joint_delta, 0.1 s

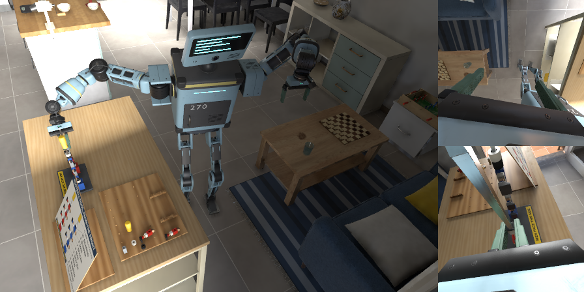R joints 93 125 -104 76 -26 59 -91, 166 -750 208, 71 18 -68, 25 -97 0, 15. L joints 15 133 24 105 138 -97 28, 334 367 513, 0 0 -100, 0 -100 0, 110. Torso joints 488. Base. Camera 1423 -359 1403, -67 23 -71, 25 97 8

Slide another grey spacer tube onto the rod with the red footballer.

R545480424479512475460485 B500500500
